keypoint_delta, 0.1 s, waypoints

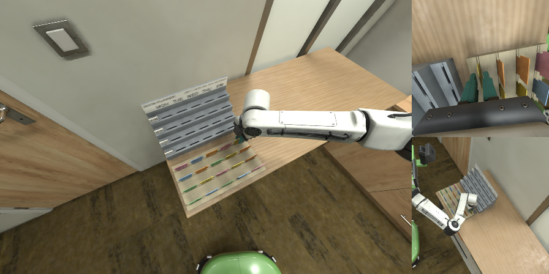R 156 552 286, 0 100 0, 44 0 -90, 16. Base. Head -4 62. Camera 596, 0 88 47, 100 0 0

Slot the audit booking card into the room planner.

R500506499498500500498500500 B499500500 E495499
